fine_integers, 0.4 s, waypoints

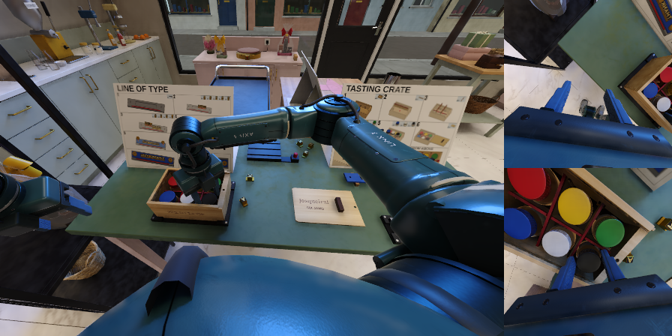R 411 5 72, 0 0 -100, 38 -92 0, 48. L 397 292 149, 31 6 -95, 17 -99 0, 62. Base. Head -19 46. Camera 106 -26 476, 66 -23 -72, -32 -95 0
41133,460,7194,30801,6094,-26,4774,39676,29202,14887,-30610,-2628,-4896,6161,0,0,0,-3290,7986

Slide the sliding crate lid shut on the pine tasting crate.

40867,-200,11023,30858,5831,-15,4774,39661,29195,14895,-30611,-2627,-4896,6161,1,1,0,-3288,7986
